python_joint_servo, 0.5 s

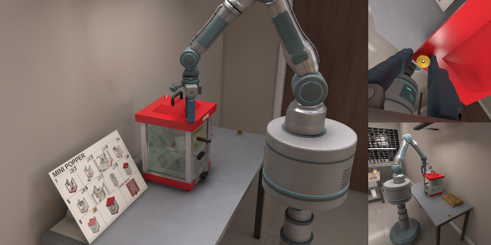R joints -29 22 118 0 39 165, 434 226 364, 1 0 -100, 71 -71 1, 38. Torso joints 310. Base. Camera -487 1380 959, 59 -71 -39, -77 -64 0
arm.servo_j([-0.515, 0.385, 2.068, -0.007, 0.680, 2.876])
arm.gripper.move(0.038)
torso.move(0.310)
base.move(0.000, 0.000, 0.000)

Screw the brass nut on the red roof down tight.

arm.servo_j([-0.528, 0.411, 2.023, -0.001, 0.702, 1.944])
